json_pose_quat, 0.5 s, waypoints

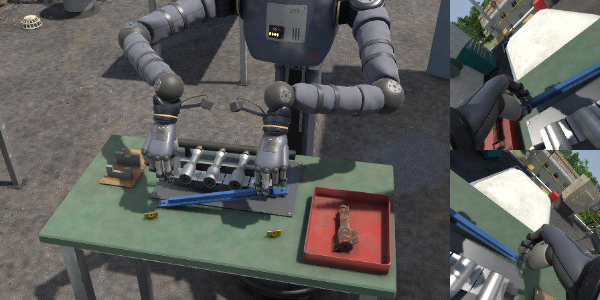R 683 -160 90, 0 0 -100, 100 9 0, 0, tips 16 43 122, 22 52 124, 6 51 123, -10 40 63, -21 39 56. L 660 83 90, 1 0 -100, -100 -9 -1, 7, tips 15 -35 124, 24 -57 126, 6 -56 124, -10 -40 60, -21 -40 54. Base. Camera 1621 340 908, -77 -28 -58, -32 95 -3
{"right": {"position": [0.683, -0.160, 0.090], "rotation": [0.001, 0.676, 0.737, 0.002], "gripper": 0.000, "thumb": [0.016, 0.043, 0.122], "index": [0.022, 0.052, 0.124], "middle": [0.006, 0.051, 0.123], "ring": [-0.010, 0.040, 0.063], "little": [-0.021, 0.039, 0.056]}, "left": {"position": [0.660, 0.083, 0.090], "rotation": [0.002, -0.738, 0.675, -0.001], "gripper": 0.007, "thumb": [0.015, -0.035, 0.124], "index": [0.024, -0.057, 0.126], "middle": [0.006, -0.056, 0.124], "ring": [-0.010, -0.040, 0.060], "little": [-0.021, -0.040, 0.054]}, "base": [0.000, 0.000, 0.000]}

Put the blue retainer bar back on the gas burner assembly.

{"right": {"position": [0.666, -0.162, 0.104], "rotation": [0.000, 0.676, 0.737, 0.001], "thumb": [0.016, 0.048, 0.122], "index": [0.023, 0.046, 0.124], "middle": [0.006, 0.047, 0.123], "ring": [-0.010, 0.040, 0.065], "little": [-0.021, 0.039, 0.059]}, "left": {"position": [0.643, 0.081, 0.105], "rotation": [0.000, -0.738, 0.675, -0.001], "gripper": 0.000, "thumb": [0.017, -0.052, 0.118], "index": [0.022, -0.046, 0.122], "middle": [0.006, -0.050, 0.122], "ring": [-0.011, -0.042, 0.057], "little": [-0.021, -0.041, 0.052]}, "base": [0.000, 0.000, 0.001]}
